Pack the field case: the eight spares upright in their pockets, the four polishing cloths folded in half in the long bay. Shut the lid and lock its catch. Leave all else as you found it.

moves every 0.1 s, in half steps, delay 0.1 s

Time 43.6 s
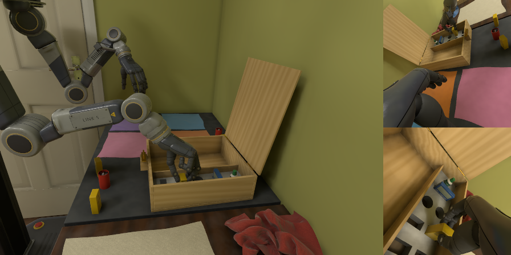C525 R498600379507597478598498519013t515532624i524560626m507561625r490543556l478542551e395571382 L438565485500600500429500571096t515512623i521394624m504394625r487393622l472396602e376571490

R498506498
R498512500
R498514500
R498512500
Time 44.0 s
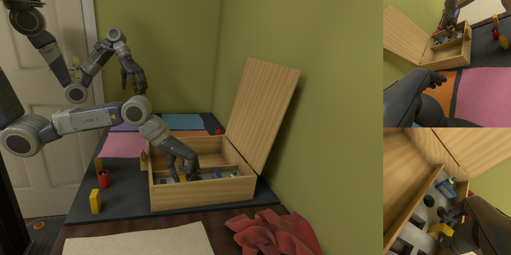C525 R498602379507597478598497519013t515532624i524560626m507561625r490543556l478542551e395572382 L438565485500600500429500571096t515512623i521394624m504394625r487393622l472396602e376571490

R500508498
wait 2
R498498500
hold
Rt501511497i499494498m499496498
Rt500504499i500498499m500499499
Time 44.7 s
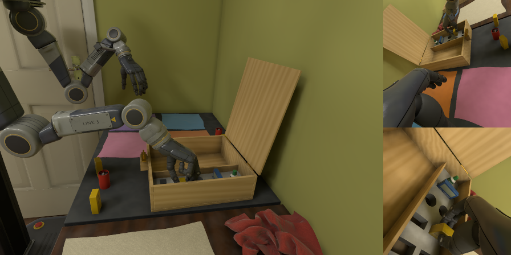C525 R498603379507597478598497519013t515532624i524560626m507561625r490543556l478542551e394572381 L438565485500600500429500571096t515512623i521394624m504394625r487393622l472396602e376571490

Rt500499500i500501500m500501500
Rt500498500i500502500m500502500
Rt500497500i500503500m500503500
Rt500496500i500504500m500504500
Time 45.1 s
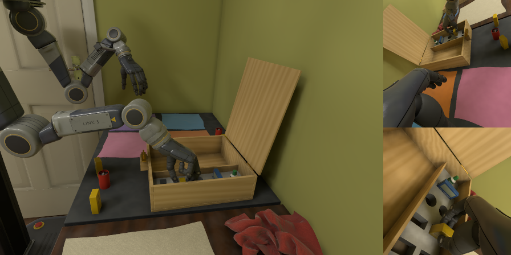C525 R498603379507597478598497519016t515531625i524562626m507563625r490543556l478542551e394572381 L438565485500600500429500571096t515512623i521394624m504394625r487393622l472396602e376571490

Rt500495500i500506500m500504500r500498504l501498502
Rt500497500r500499503l501497503
Ri500502500r500498507l500499504
Rr500499504l500499506
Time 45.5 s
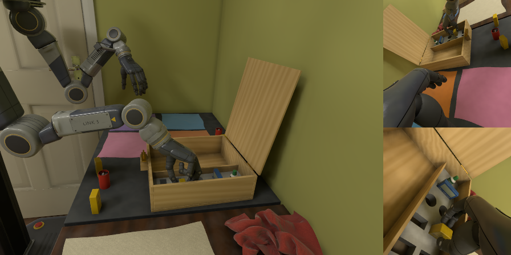C525 R498603379507597478598497519026t515526625i524568626m506567625r490541558l479540553e395572381 L438565485500600500429500571096t515512623i521394624m504394625r487393622l472396602e376571490

hold
Rr500500502l501499504
Rr500500502
hold
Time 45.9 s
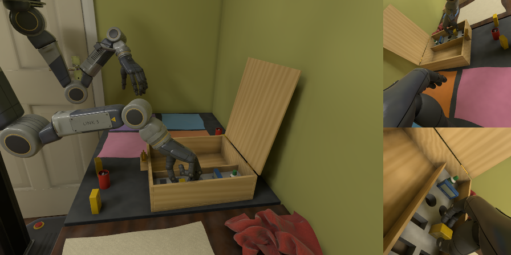C525 R498603379507597478598497519026t515526625i524568626m506568625r490540564l479539559e395572381 L438565485500600500429500571096t515512623i521394624m504394625r487393622l472396602e376571490

Rr500500502
R498496500t500497500i500503500m500503501r500500502
R498480500
R498460500t500498500m500502500
R498438500
R494424499
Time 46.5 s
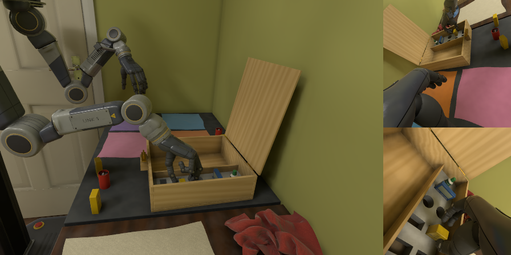C525 R498599379507597478598497519032t515523625i524570626m506570626r490540566l479539559e395571382 L438565485500600500429500571096t515512623i521394624m504394625r487393622l472396602e376571490

R478424503
R459436507
R438464514498500500500
R422488517
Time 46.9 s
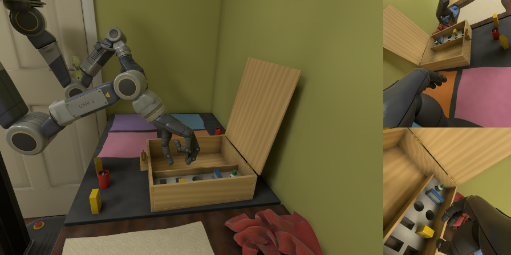C525 R494584380507597478598497519032t515523625i524571626m506570625r490540566l479539559e397571383 L438565485500600500429500571096t515512623i521394624m504394625r487393622l472396602e376571490

R416498519498498502500
R416500517
R416502517
R416502517498500502500
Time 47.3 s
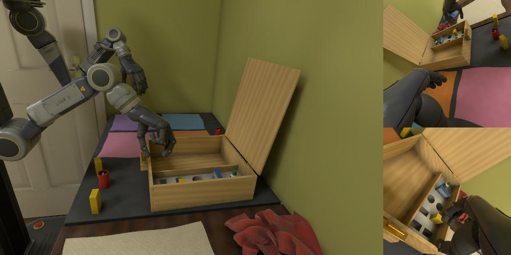C525 R476582384507597477598498520032t515523625i524571626m506570625r490540566l479539559e384575380 L438565485500600500429500571096t515512623i521394624m504394625r487393622l472396602e376571490

R416502517
R416500519
R416500519498500502500
R416502519498498502500
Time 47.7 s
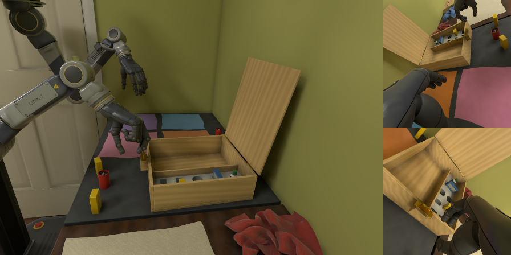C525 R458582388506597476598498520032t515523625i524571626m506570625r490540566l479539559e369577375 L438565485500600500429500571096t515512623i521394624m504394625r487393622l472396602e376571490

R418508516
R423516515498500500500
R445542512
R469564507
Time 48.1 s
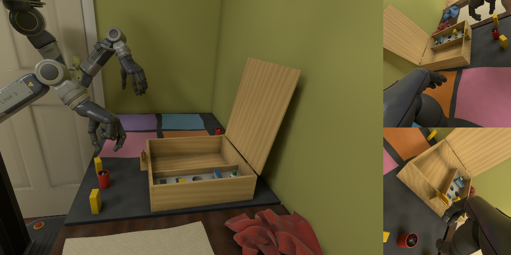C525 R440584392506597475598499521032t515523625i524571626m506570625r490540566l479539559e354576367 L438565485500600500429500571096t515512623i521394624m504394625r487393622l472396602e376571490

R486564501500500502500
R496548499
R500524500
R498506500
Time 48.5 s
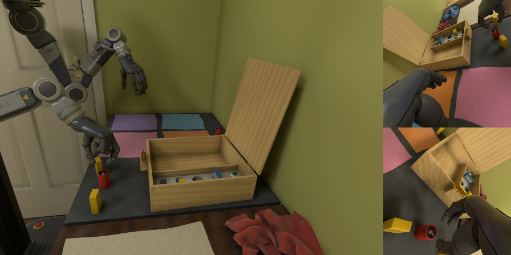C525 R436597393505597475598500520032t515523625i524571626m506570625r490540566l479539559e346573361 L438565485500600500429500571096t515512623i521394624m504394625r487393622l472396602e376571490

hold
hold
R500502498t500497500i500503500m500504500
R500508498t500493500i500507500m500507500
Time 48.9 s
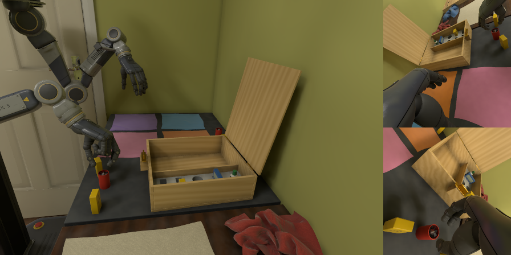C525 R436598393505597475598500520032t515523625i524571626m506570625r490540566l479539559e345573360 L438565485500600500429500571096t515512623i521394624m504394625r487393622l472396602e376571490

R498512498m500507500
R498514498
R500516500
R500516500
